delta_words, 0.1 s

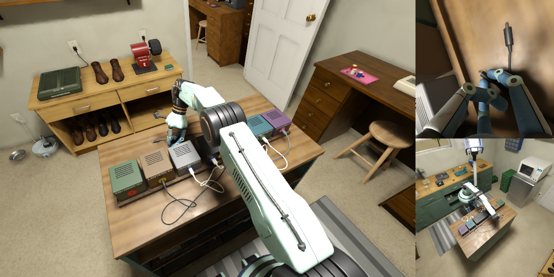R -164 647 542, -27 84 -47, 42 54 73, 19, tips 0 28 102, 14 6 149, -9 3 148. Base. Camera 1527, 0 75 67, 100 0 0

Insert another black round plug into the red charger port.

R down 1 close 4t500500499i496501499m505506497 B500500500
